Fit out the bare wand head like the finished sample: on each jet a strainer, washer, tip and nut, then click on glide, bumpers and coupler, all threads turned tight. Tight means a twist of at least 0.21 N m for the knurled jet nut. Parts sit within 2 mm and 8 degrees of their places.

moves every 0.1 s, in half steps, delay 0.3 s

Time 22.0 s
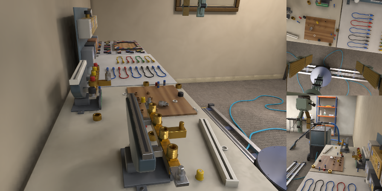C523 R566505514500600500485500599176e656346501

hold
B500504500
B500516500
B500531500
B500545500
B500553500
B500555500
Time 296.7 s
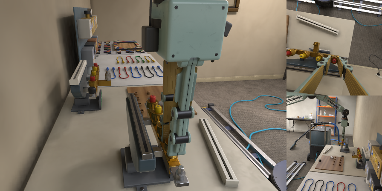C523 R520555332500600500517500401030e615421382

R500500500500584500500
R500500500500584500500
R500500500500584500500
R500500500500584500500
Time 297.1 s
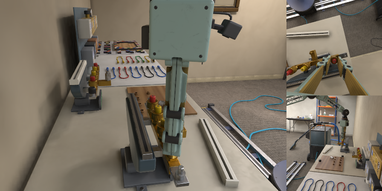C523 R520555332500600500468500405030e615421382

R500500500500584500500
R500500500500582500500
R500500500500582500500
R500500500500582500500
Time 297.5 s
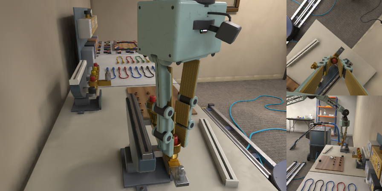C523 R520555332500600500420500441030e615421382

R500500500500584500500
R500500500500584500500
R500500500500584500500
R502500500500584500500
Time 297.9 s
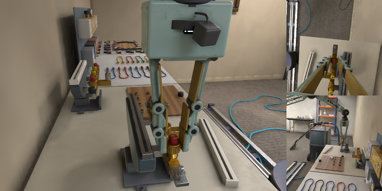C523 R520555332500600500400500496030e615421382

R502500500500584500500
R502500500500584500500
R500500500500582498500
R500500500500582498500
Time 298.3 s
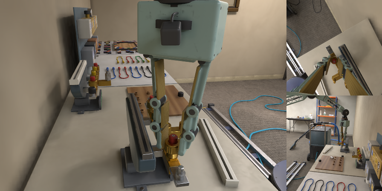C523 R520555332500600500417500555030e615421382

R500500500500584498500
R502500500500584500500
R502500500500584500500
R502500500500584500500
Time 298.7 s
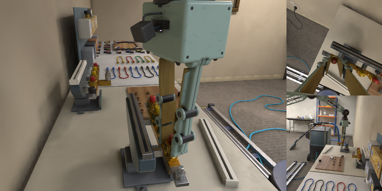C523 R520555332500600500463500593030e615422382

R500500500500584500500
R500500500500584500500
R500500500500582500500
R500500500500582500500
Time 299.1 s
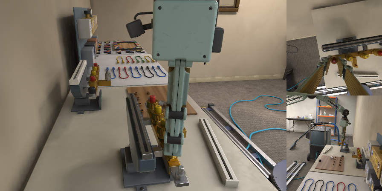C523 R520555332500600500523500597030e615421382

R500500500500584500500
R500500500500584500500
R500500500500584500500
R500500500500584500500
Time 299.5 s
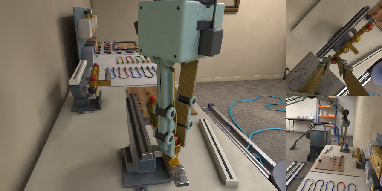C523 R520555332500600500574500567030e615421382

R500500500500584500500
R500500500500582500500
R500500500500582500500
R500500500500584500500
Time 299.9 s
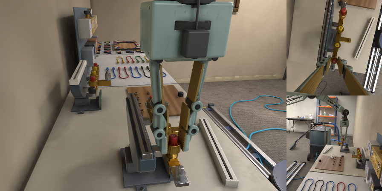C523 R520555332500600500599500512030e615421382

R500500500500584500500
R500500500500574500500
R500500500500562500500
R500500500500540500500
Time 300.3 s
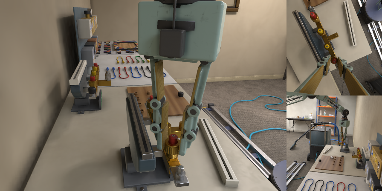C523 R520555332500600500588500453030e615421382

hold
hold
R500500500500500500510
R500500500500500500509
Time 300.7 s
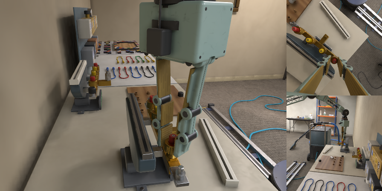C523 R520555332500600500564500423030e615421382

hold
hold
R500500500500498500500
R500500500500472500500
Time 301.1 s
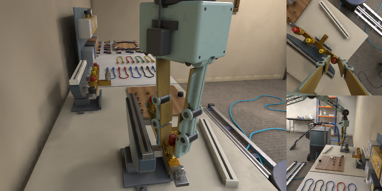C523 R520555332500600500564500423040e615421382

R500500500500438500500
R500500500500420500500
R500500500500416500500
R500500500500414500500
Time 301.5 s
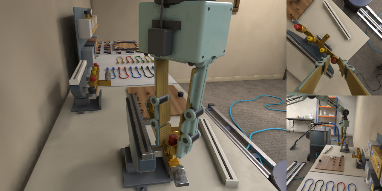C523 R520555332500600500574500433039e615421382

R500500500500414500500
R500500500500416500500
R500500500500416500500
R500500500500416500500
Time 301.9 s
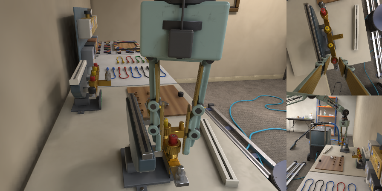C523 R520555332500600500599500488039e615421382

R500500500500416500500
R500500500500416500500
R500500500500414500500
R500500500500414500500
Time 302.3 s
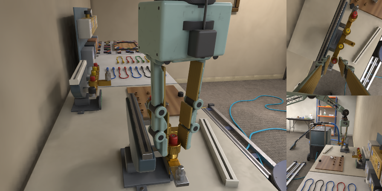C523 R520555332500600500588500547039e615421382

R500500500500416500500
R500500500500416500500
R500500500500416500500
R500500500500416500500
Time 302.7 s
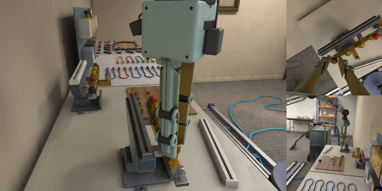C523 R520555332500600500544500590039e615421382

R500500500500416500500
R500500500500416500500
R500500500500416500500
R500500500500416500500
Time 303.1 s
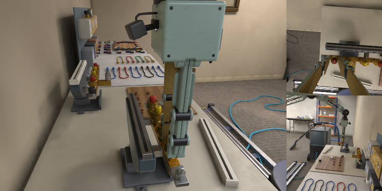C523 R520555332500600500484500599039e615421382

R500500500500414500500
R500500500500414500500
R500500500500416500500
R500500500500416500500
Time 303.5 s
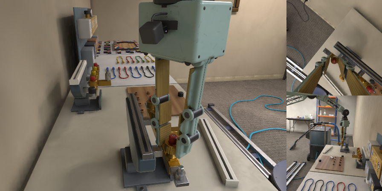C523 R520555332500600500430500571039e615422382

R500500500500416502500
R500500500500416502500
R502500500500416500500
R500502500500416500500
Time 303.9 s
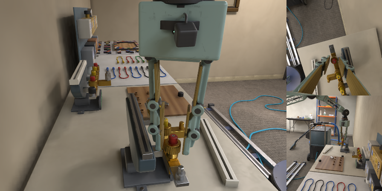C523 R520555332501600500401500517039e615422382

R500502500500416500500
R500498500500416500500
R500500500500416500500
R500500500500420500500
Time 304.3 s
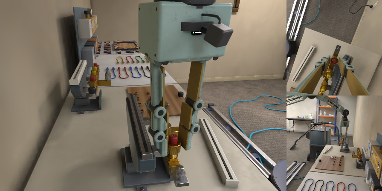C523 R520555332500600500410500457039e615421382

R500500500500430500500
R500500500500446500500
R500500500500472500500
hold
